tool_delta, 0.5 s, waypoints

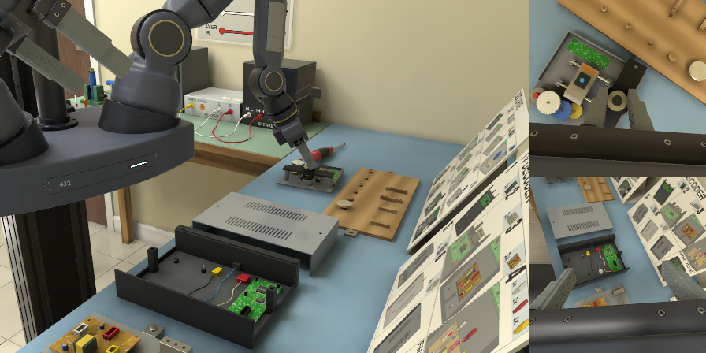R -180 91 490, 66 67 35, 67 -30 -68, 110. L 127 386 1041, 51 86 4, 8 0 -100, 25. Base. Camera 454, 2 38 92, 100 -4 0

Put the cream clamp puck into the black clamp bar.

R500500500500500500500 L500500500500500500515 B500500500
